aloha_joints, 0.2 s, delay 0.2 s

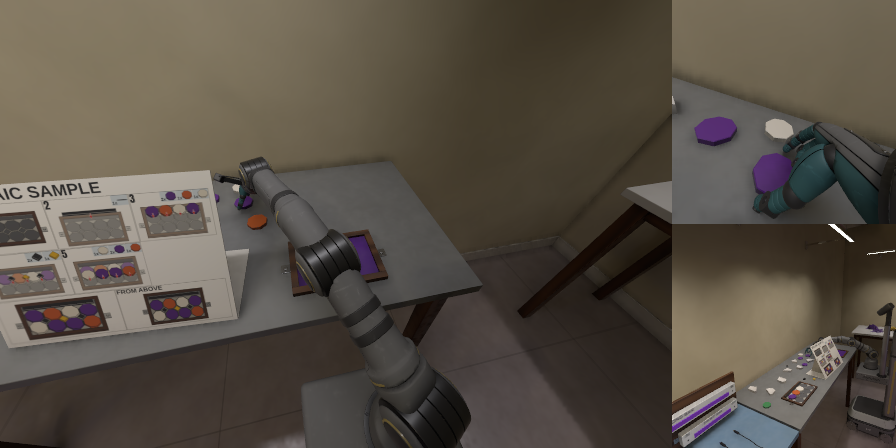R joints -29 52 -11 43 8 40 43, 673 300 871, 9 46 -88, 98 -20 0, 43, tips 13 1 104, 13 77 105, 5 36 62. Torso joints 368. Base. Head -12 44. Camera 21 142 1344, 70 -15 -69, -21 -98 0
[-0.500, 0.907, -0.184, 0.757, 0.135, 0.698, 0.745, 0.53, 0.013, 0.001, 0.104, 0.013, 0.077, 0.105, 0.005, 0.036, 0.062, 0.368, 0.000, 0.000, 0.000, -0.211, 0.766]

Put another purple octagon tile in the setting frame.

[-0.508, 0.905, -0.190, 0.785, 0.131, 0.672, 0.757, 0.39, 0.013, 0.009, 0.105, 0.013, 0.070, 0.105, 0.005, 0.036, 0.062, 0.368, 0.000, 0.000, 0.000, -0.210, 0.765]
